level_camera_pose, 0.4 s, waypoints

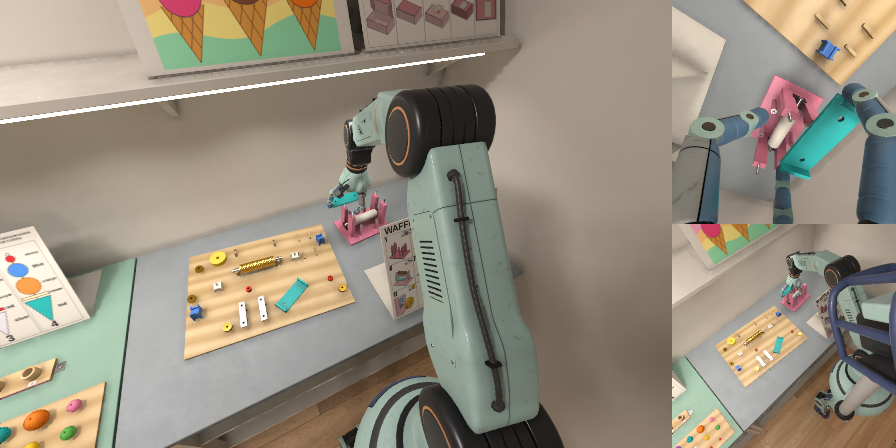R 54 557 615, -3 100 4, -44 -5 90, 96, tips 0 -26 147, 63 35 148, -61 33 148. Base. Camera 754, 0 72 69, 100 0 0
R513639404497600504456495590096t500500500i500500500m500500500 B500500500

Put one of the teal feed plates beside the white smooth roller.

R535644406497600505455495589081i493498502m506499501 B499500500
